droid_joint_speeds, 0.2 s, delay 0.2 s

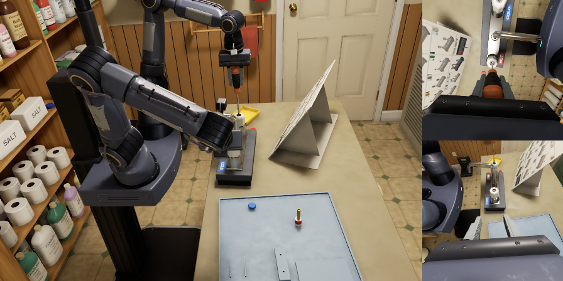R joints 22 10 1 98 23 83 63, 391 -250 284, -1 71 -71, 100 1 0, 48. L joints -40 15 -22 96 -14 77 110, 412 142 298, 0 0 -100, -100 4 0, 29. Torso joints 575. Base. Camera 488 -1055 867, -13 81 -57, 99 10 -10

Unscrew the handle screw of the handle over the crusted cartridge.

[0.00, 0.00, 0.00, 0.00, 0.00, 0.00, 0.00, 0.56, 0.25, -0.03, 0.30, 0.01, -0.08, 0.01, -2.08, 1.00, 0.000, 0.000, 0.000, 0.00]
